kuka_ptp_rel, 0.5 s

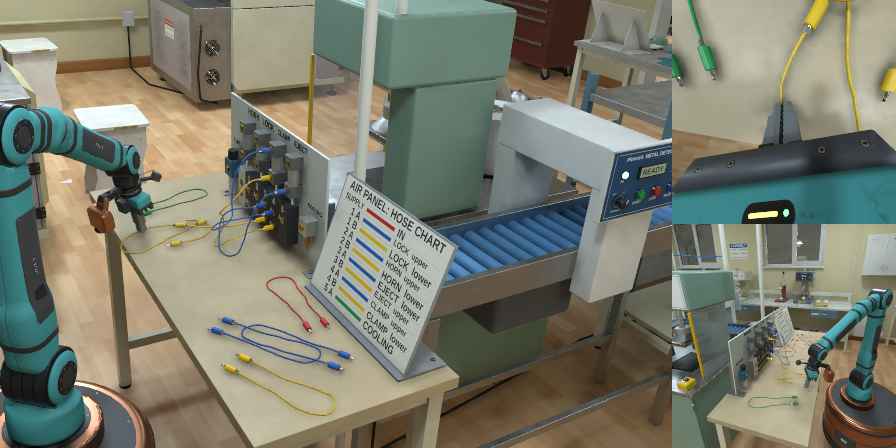R joints -31 -7 127 -8 48 -149, 516 250 16, 23 2 -97, 9 -100 0, 2. Camera -533 -1411 984, 68 59 -44, 68 -73 5

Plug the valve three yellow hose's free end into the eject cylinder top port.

PTP_REL {A1 -0.81, A2 1.16, A3 -1.05, A4 0.41, A5 -0.15, A6 -1.76}
GRIP(0.0)
